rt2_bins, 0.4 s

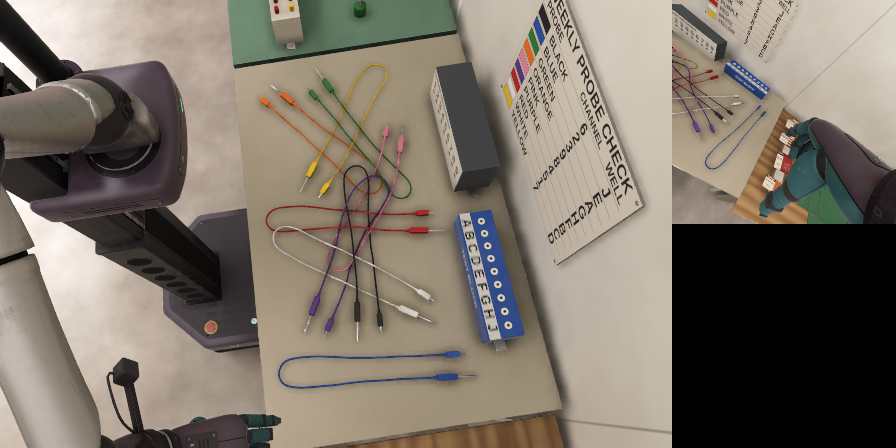R 230 -508 390, 0 0 -100, 100 0 0, 81, tips 15 -12 123, 17 106 124, 4 63 113, -13 70 118, -26 83 109. Base. Camera 422 -490 1168, 0 33 -94, 99 -14 -5

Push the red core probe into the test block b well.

0 128 128 128 128 128 128 65 128 128 128 128 128 128 128 126 117 128 124 107 130 115 95 128 128 128
